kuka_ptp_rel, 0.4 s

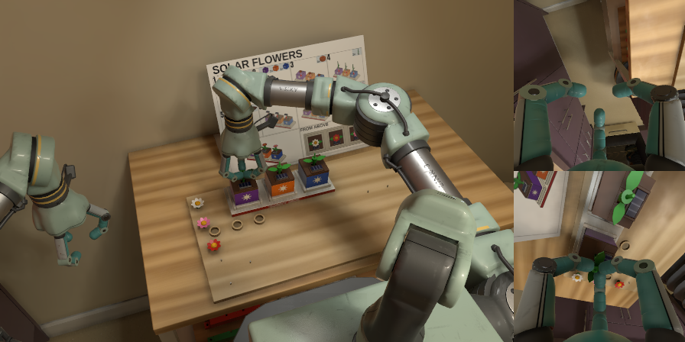R joints 103 2 -99 63 -106 108 34, 558 28 107, -5 1 -100, -99 16 5, 6, tips 0 -17 133, 7 4 132, -7 5 132. L joints 115 65 -103 104 -118 119 -74, 447 387 146, 0 -1 -100, 30 -95 1, 42, tips 0 29 133, 25 -14 133, -25 -14 133. Torso joints 329. Base. Camera -115 177 847, 66 -18 -73, -29 -96 -3

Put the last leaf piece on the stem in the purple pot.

R: PTP_REL {A1 -0.39, A2 -0.01, A3 -0.11, A4 0.17, A5 -0.12, A6 -0.38, A7 -0.07}
R: GRIP(0.0)
R: SET_index({index_x -0.6, index_y 0.3, index_z 0.9})
R: SET_middle({middle_x 1.0, middle_y -0.2, middle_z -1.2})
L: GRIP(41.9)
